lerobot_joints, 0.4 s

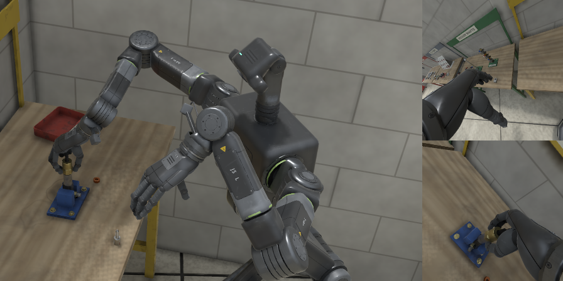R joints 116 65 -121 118 -124 65 -100, 479 -320 140, 0 1 -100, 95 -30 -1, 29, tips 13 25 124, 24 68 125, 6 70 125, -10 43 56, -22 42 51. L joints 111 49 -52 105 83 -115 51, 418 245 458, 0 0 -100, -100 0 0, 96, tips 15 12 123, 21 -106 124, 4 -106 125, -13 -107 122, -28 -104 102. Torso joints 278. Base. Camera 852 1203 1381, -40 -71 -58, -90 43 10
{"right_j1.pos": 115.6, "right_j2.pos": 65.5, "right_j3.pos": -121.2, "right_j4.pos": 117.9, "right_j5.pos": -123.8, "right_j6.pos": 65.5, "right_j7.pos": -100.2, "right_grip.pos": 30, "right_thumb_x.pos": 13.3, "right_thumb_y.pos": 25.4, "right_thumb_z.pos": 124.1, "right_index_x.pos": 24.2, "right_index_y.pos": 68.0, "right_index_z.pos": 124.9, "right_middle_x.pos": 6.1, "right_middle_y.pos": 70.0, "right_middle_z.pos": 125.1, "right_ring_x.pos": -10.2, "right_ring_y.pos": 43.4, "right_ring_z.pos": 55.7, "right_little_x.pos": -21.9, "right_little_y.pos": 41.6, "right_little_z.pos": 50.8, "left_j1.pos": 111.0, "left_j2.pos": 48.9, "left_j3.pos": -52.3, "left_j4.pos": 104.9, "left_j5.pos": 83.4, "left_j6.pos": -115.3, "left_j7.pos": 50.7, "left_grip.pos": 100, "left_thumb_x.pos": 15.0, "left_thumb_y.pos": 12.0, "left_thumb_z.pos": 123.1, "left_index_x.pos": 21.1, "left_index_y.pos": -105.6, "left_index_z.pos": 124.2, "left_middle_x.pos": 4.0, "left_middle_y.pos": -106.2, "left_middle_z.pos": 125.3, "left_ring_x.pos": -12.5, "left_ring_y.pos": -106.9, "left_ring_z.pos": 121.5, "left_little_x.pos": -28.1, "left_little_y.pos": -104.4, "left_little_z.pos": 102.2, "t1.pos": 277.5, "forward.pos": 0.0, "left.pos": 0.0, "turn_left.pos": 0.0}

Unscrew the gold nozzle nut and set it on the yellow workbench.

{"right_j1.pos": 111.7, "right_j2.pos": 48.0, "right_j3.pos": -117.3, "right_j4.pos": 107.4, "right_j5.pos": -111.2, "right_j6.pos": 96.6, "right_j7.pos": -51.7, "right_grip.pos": 32, "right_thumb_x.pos": 12.8, "right_thumb_y.pos": 23.7, "right_thumb_z.pos": 123.1, "right_index_x.pos": 23.6, "right_index_y.pos": 68.7, "right_index_z.pos": 124.9, "right_middle_x.pos": 6.1, "right_middle_y.pos": 69.9, "right_middle_z.pos": 125.1, "right_ring_x.pos": -10.4, "right_ring_y.pos": 43.7, "right_ring_z.pos": 55.5, "right_little_x.pos": -21.4, "right_little_y.pos": 41.6, "right_little_z.pos": 50.8, "left_j1.pos": 111.1, "left_j2.pos": 48.8, "left_j3.pos": -52.3, "left_j4.pos": 104.9, "left_j5.pos": 83.4, "left_j6.pos": -115.3, "left_j7.pos": 50.7, "left_grip.pos": 100, "left_thumb_x.pos": 15.0, "left_thumb_y.pos": 12.0, "left_thumb_z.pos": 123.1, "left_index_x.pos": 21.1, "left_index_y.pos": -105.6, "left_index_z.pos": 124.2, "left_middle_x.pos": 4.0, "left_middle_y.pos": -106.2, "left_middle_z.pos": 125.3, "left_ring_x.pos": -12.5, "left_ring_y.pos": -106.9, "left_ring_z.pos": 121.5, "left_little_x.pos": -28.1, "left_little_y.pos": -104.4, "left_little_z.pos": 102.2, "t1.pos": 277.1, "forward.pos": 0.0, "left.pos": -0.1, "turn_left.pos": 0.0}
